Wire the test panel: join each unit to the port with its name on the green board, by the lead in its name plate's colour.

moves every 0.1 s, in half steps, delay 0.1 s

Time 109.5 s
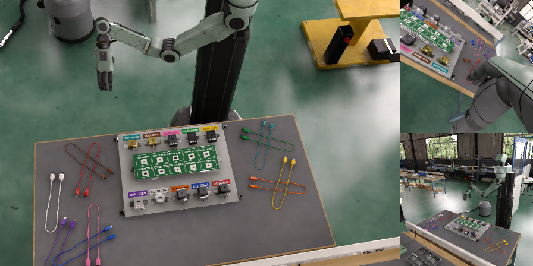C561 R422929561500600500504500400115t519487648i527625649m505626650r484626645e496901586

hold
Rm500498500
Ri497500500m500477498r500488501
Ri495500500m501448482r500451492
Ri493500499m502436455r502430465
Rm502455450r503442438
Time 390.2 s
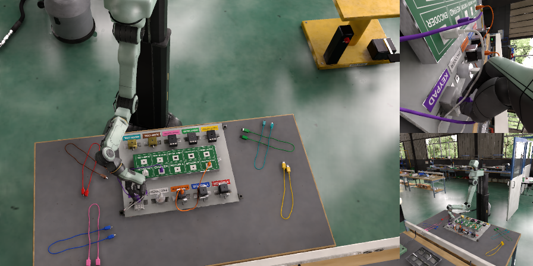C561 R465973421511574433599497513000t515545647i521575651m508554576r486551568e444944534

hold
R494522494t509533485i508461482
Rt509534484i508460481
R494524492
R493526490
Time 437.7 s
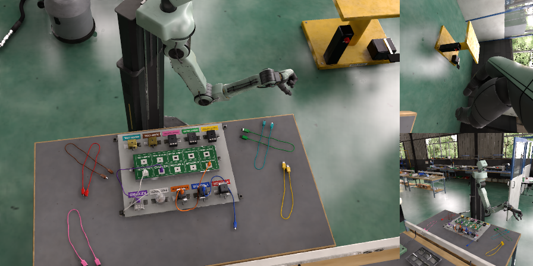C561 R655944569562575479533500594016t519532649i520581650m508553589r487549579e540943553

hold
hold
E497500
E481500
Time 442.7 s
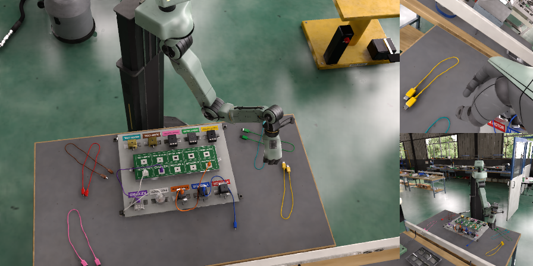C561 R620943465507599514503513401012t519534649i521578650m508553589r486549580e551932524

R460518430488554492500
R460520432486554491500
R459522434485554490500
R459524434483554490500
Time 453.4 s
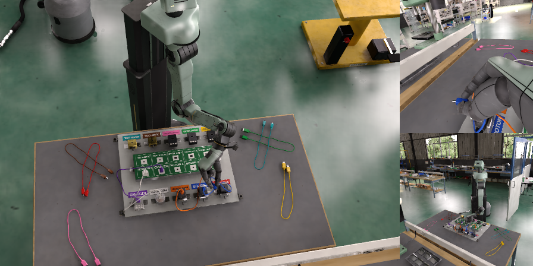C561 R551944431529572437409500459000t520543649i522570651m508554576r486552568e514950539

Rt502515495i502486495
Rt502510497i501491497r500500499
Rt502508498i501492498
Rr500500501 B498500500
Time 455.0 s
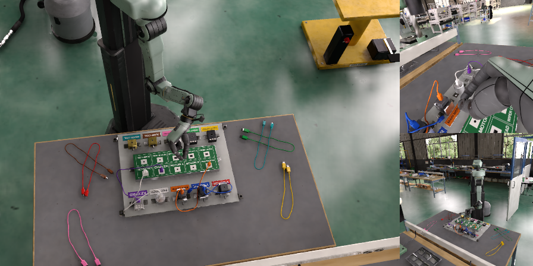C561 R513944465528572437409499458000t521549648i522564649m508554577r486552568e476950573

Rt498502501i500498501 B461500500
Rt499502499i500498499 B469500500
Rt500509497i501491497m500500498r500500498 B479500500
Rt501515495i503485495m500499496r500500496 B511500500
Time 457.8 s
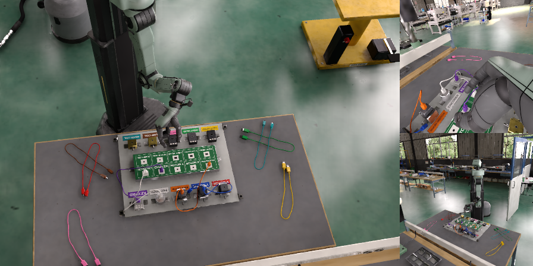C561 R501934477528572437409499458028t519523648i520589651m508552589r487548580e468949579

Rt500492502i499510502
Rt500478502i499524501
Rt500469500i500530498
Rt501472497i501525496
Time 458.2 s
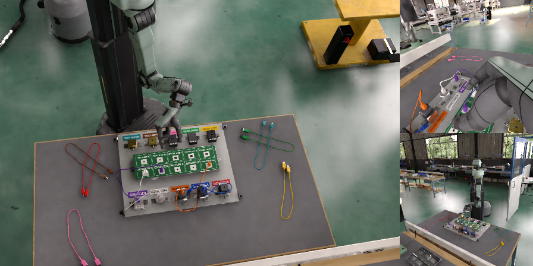C561 R501934477528572437409499458052t519509651i519607652m508552589r487548580e468949579

hold
Ri500504499
Ri500502499
hold
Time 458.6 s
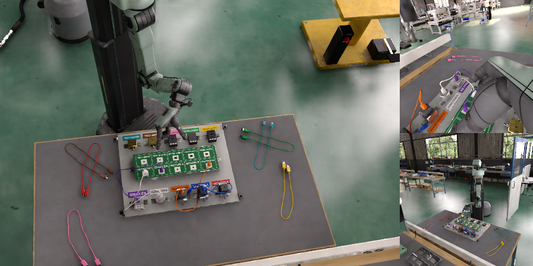C561 R501934477528572437409499458082t520487647i520624649m508552589r487548580e468949579

R503500499500498500500t500506501i500499500
R510500489503494503500t500510501i500496501
R519502473510488509500t500512501i500493502
R536504449515476518500t500511500i500490501
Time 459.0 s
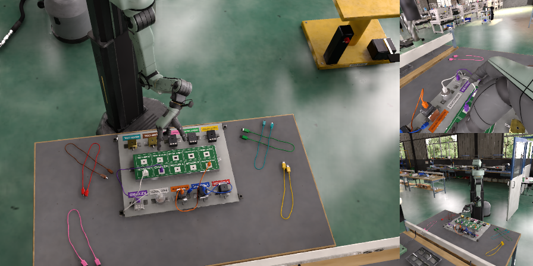C561 R503934475529574440411498455073t520495648i520622649m508552589r487548580e468949578

R552508431520466523500t500511500i500489500
R560512421523462526500t500511500i500490500
R563514417524460529500t500509497i500491500
R562522419524458529500t500510490i500490496
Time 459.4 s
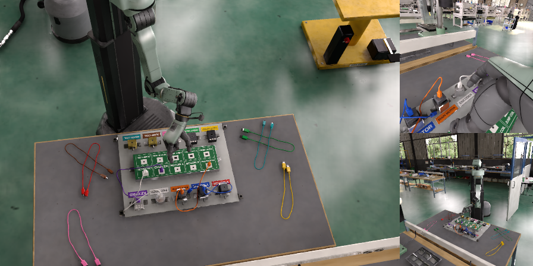C561 R514937460527588460426492433052t520509649i520608650m508552589r487548580e478945564

R561534423522458528500t501511483i500489490
R557548428522460528500i501490486
R550562438524460529500t502506490i502491485
R539574452521462526500t501507496i502492491
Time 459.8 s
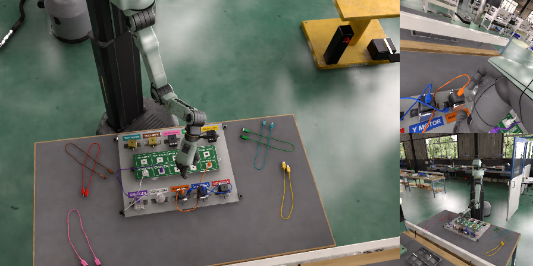C561 R527946445514598485452493412032t521521632i521593637m508552589r487548580e487937546

R528578465518466521500t501509498i502491496
R516564482512476514500t500509499i501490499
R507544492506486508500i501490500
R503522497i501495500
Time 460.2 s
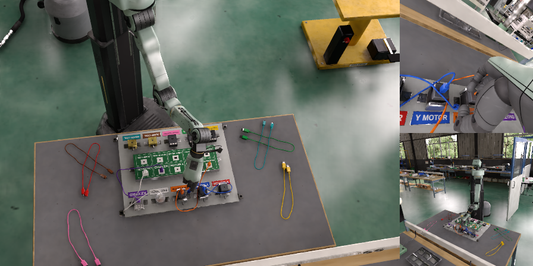C561 R531962439501600500473500404016t522531629i523581631m508552589r487548580e491931539

R500506500500498500500t500504500i500496500
Rt500496500i500498499
Rt501499499i501494498m500500498r500500498
Rt501500500i500499500m500500501r500500501
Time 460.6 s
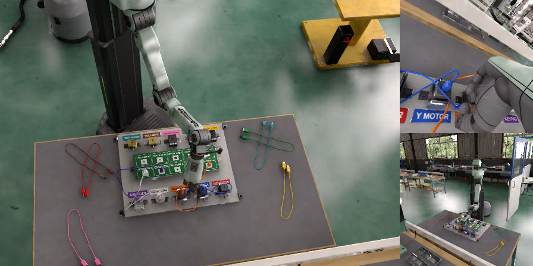C561 R531963439500600500475500403012t522533629i524576630m508552589r487548580e491931539

Rt500504500r500500501
R502502501t500504500r500500501
R502514501t499502499i500498499m500500499r500500499
R499528502500498500500t499500500i500501500m499500500r500500499
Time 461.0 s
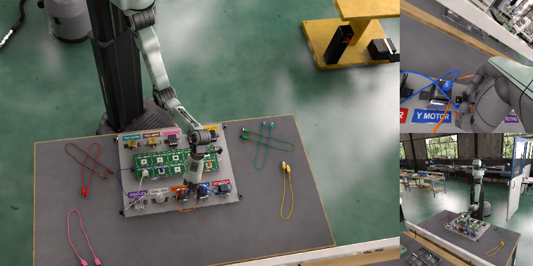C561 R532963439500600500475500403009t523535629i524575630m508552590r487548580e491932539

R499536502t500501500r500501500
R500536500500498500500i500501501r500500501
R499538502500496500500
R499536502
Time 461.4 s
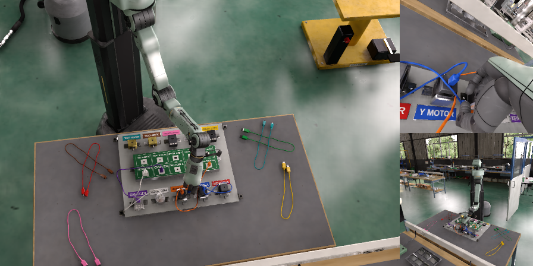C561 R532972439500600500477500403008t522537628i524575631m507552590r487549580e490933540

R500530500
R500520500
R500512500
hold
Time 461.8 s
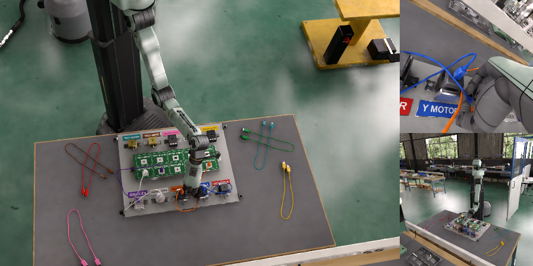C561 R532978439500600500478500403007t522537628i524575631m507552590r487548580e489934541

hold
Rt500502501i500497500
Rt500504501i501495500
Rt500504500i501494499
Rt500504500i501494500
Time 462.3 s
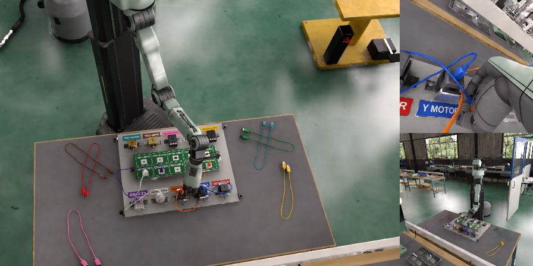C561 R532978439500600500478500403004t523539629i524573631m507552590r487548580e489934542

Ri500495500
Rt500503500i500495500
Rt499504500i500495500
Rt500504499i501495499
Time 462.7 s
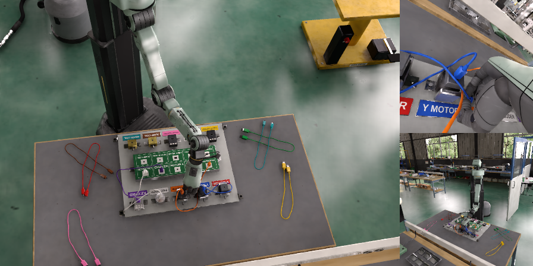C561 R532978439500600500478500403000t523543629i525566631m507552590r487548580e489934542

Rt500505500i501495499
Rt500505499i501495498
Rt500501499i500498499
Rt500504497i500495497m501500498r500500498
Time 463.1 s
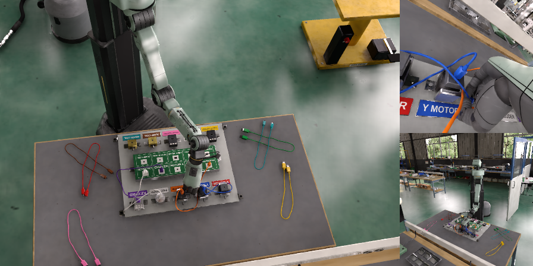C561 R532978439500600500478500403000t522545630i525564632m507552590r487548580e489934542

Rt501506496i501493496m501500496r500500496
hold
Rm500500496r500500496
R500500500m500500496r500500497
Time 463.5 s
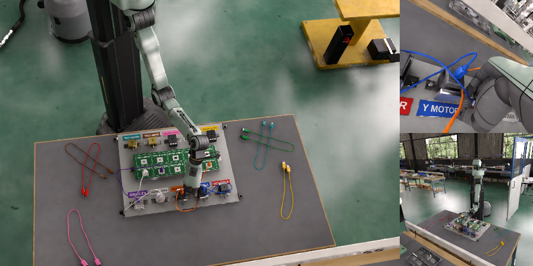C561 R532978439500600500478500403000t523546629i525562631m508552586r487548577e489934542

Rm500500496r500500497
Rm500500496r500501497
Rm500500496r500501497
R500496500m500500496r500501497
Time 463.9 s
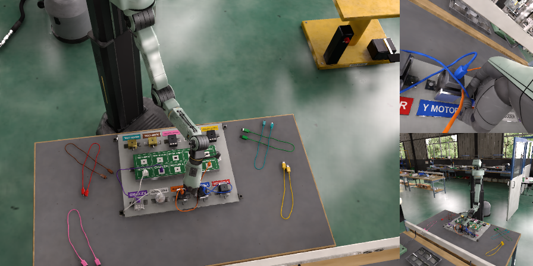C561 R532978439500600500478500403000t523546629i525562631m508552581r487549573e489934542

R501488503m500500497r500501497
R503478505m500501498r500501497
R502470507m500501498r500501498
R502464507m500501499r500502499
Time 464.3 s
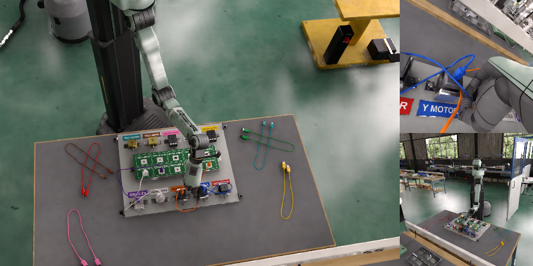C561 R532976439500600500478500403000t523546629i525562631m508553577r487550569e489934542

R503460509
R501464509
R501480504
hold
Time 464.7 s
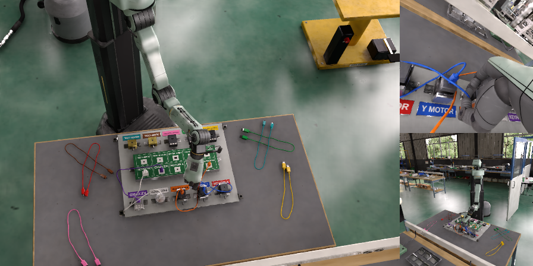C561 R532967441500600500478500403000t523546628i525562631m508554576r487552568e490934542

hold
hold
hold
R502484501500498500500
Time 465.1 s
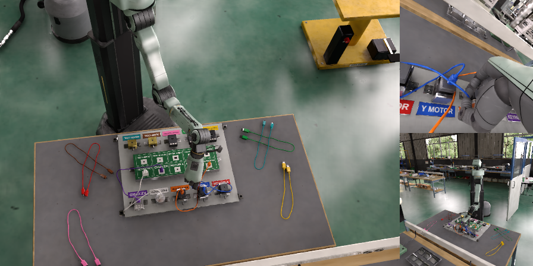C561 R532967441500600500478500403000t523546628i525562631m508554576r487552568e490933541

R506462502
R511434504500496500500
R517414506499494502500
R523406506499488504500
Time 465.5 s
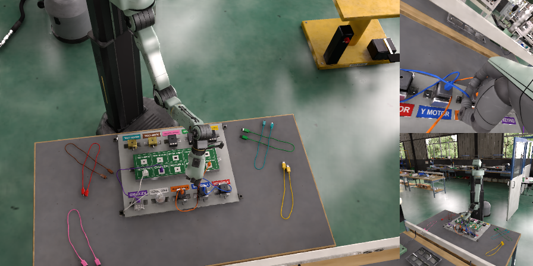C561 R534956442500600500480500402000t523546628i525562631m508554576r487552568e491932540

R528408505498482508500
R530418504496472513500
R533428502494460519500
R535436503493454523500
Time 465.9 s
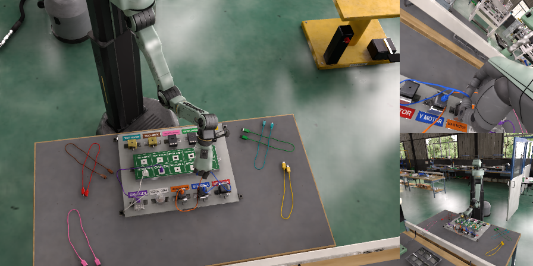C561 R540936443492600496498496400000t523546628i525562631m508554576r487552568e497927535

R535440503492452525500
R535442503492450525500
R539444504492450525500
R541448505490450524500
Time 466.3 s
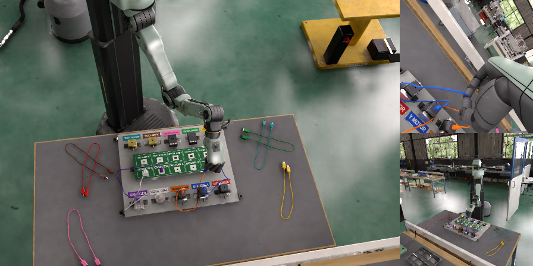C561 R547923443477596484537493407000t523546628i525562631m508554576r487552568e503922533

R544450506490450524500
R551462512493450523500
R558474517493448521500
R564496523496446513500
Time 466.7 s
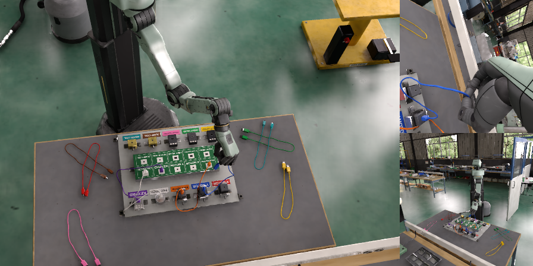C561 R556914444470590469567496425000t523546628i525562631m508554576r487552568e508917531

R568514529500446506500
R563536531501444503500
R558554534504444499500
R552564534507444498500
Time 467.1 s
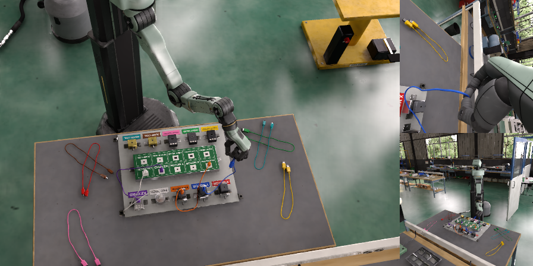C561 R573918450481587455594502465000t523546628i525562631m508554576r487552568e510917533

R548570533505442497500
R544574531505442497500
R543578531507444498500
R539580529507444498500
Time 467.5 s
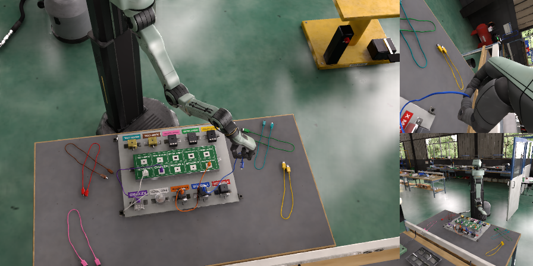C561 R585933458502589454600502508000t523546628i525562631m508554576r487552568e506921534

R536582531507446498500
R532586530505452497500
R530592531504456499500
R523600533504462499500
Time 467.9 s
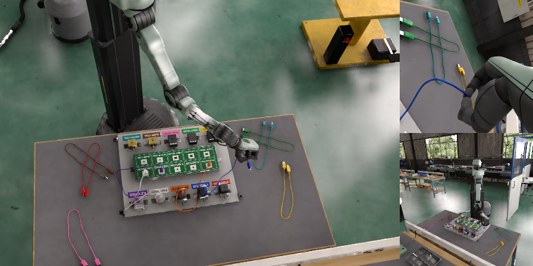C561 R594951465519590461589501546000t523546628i525562631m508554576r487552568e506920533

R515602532503466499500
R507596532501470498500
R501586530499474497500
R494570525499484497500
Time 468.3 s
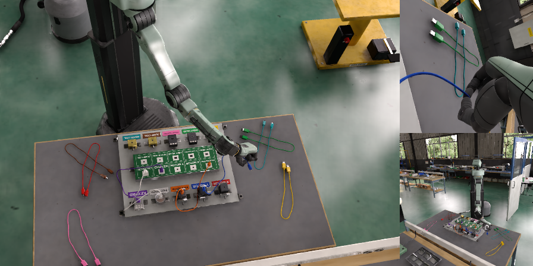C561 R598973472529590468574500567000t523546628i525562631m508554576r487552568e507919532

R488554523497492497500
R485542520
R484532518497500497500
R487522513497500497500
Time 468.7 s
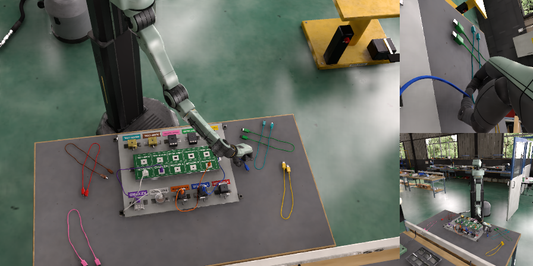C561 R596984476532589468570500571000t523546628i525562631m508554576r487552568e504923535

R491516510
hold
hold
hold
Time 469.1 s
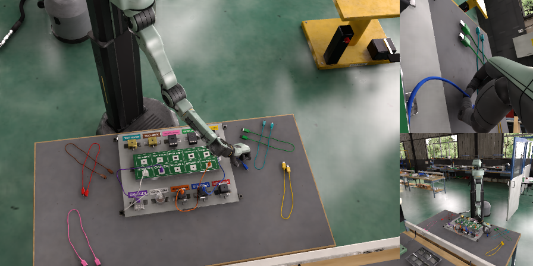C561 R594987478533588467570500571000t523546628i525562631m508554576r487552568e502926538

hold
Rt500504498i501497498m500500501r500499501
Rt499497499i499506499m500499506r500498505
Rt499489501i498516500m499501509r500499507
Rt500486501i498518500m499499511r500497509
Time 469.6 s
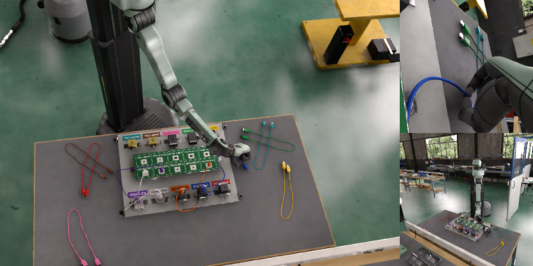C561 R594987478533588467570500571000t522545627i525565630m508553580r487550571e502926538

Rt500489501m500498506r500498507
Ri499505500m500499504
Rr500500502
hold
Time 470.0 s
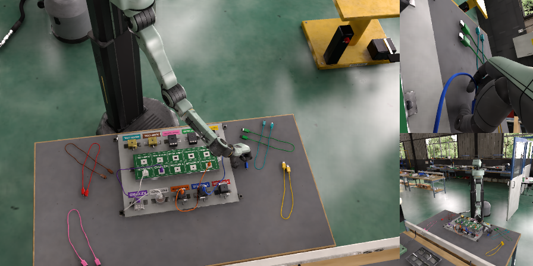C561 R594987478533588467570500571015t522532629i523581630m508552589r487548579e502926538

hold
hold
R500484500
R500456500
R499438502
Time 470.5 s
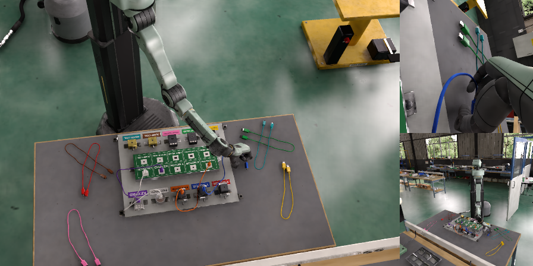C561 R594986478533588467570500571016t522532629i523581630m508552589r487548580e502926538

R499434502
R500434500500500500500
R500434500
R500450500
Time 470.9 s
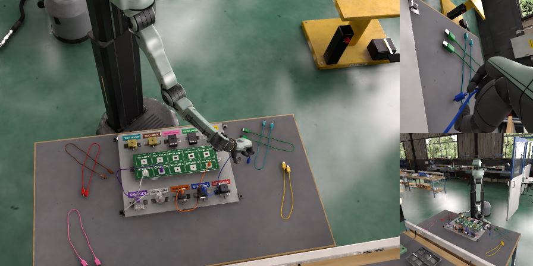C561 R594971479533588467570500571016t522532629i523581630m508552589r487548580e502926538

R500478500
hold
R500500500
hold
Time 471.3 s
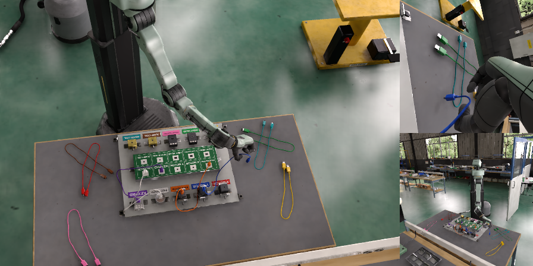C561 R594965479533588467570500571016t522532629i523581630m508552589r487548580e502926537

Ri500500501
Rt501496506i499505508
Rt501484516i497519517
Rt502468519i497534517
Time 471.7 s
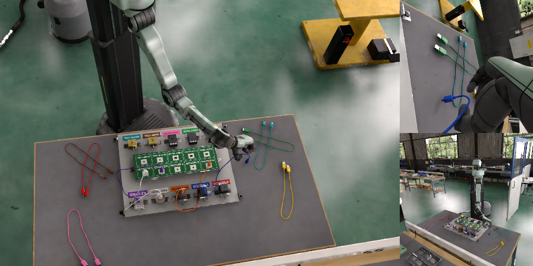C561 R594964479533588467570500571018t522530630i522583633m508552589r487548580e502926537

Rt497463511i498534508
Rt497474503i500519501
Rt497488499i501508498
Rt499496499
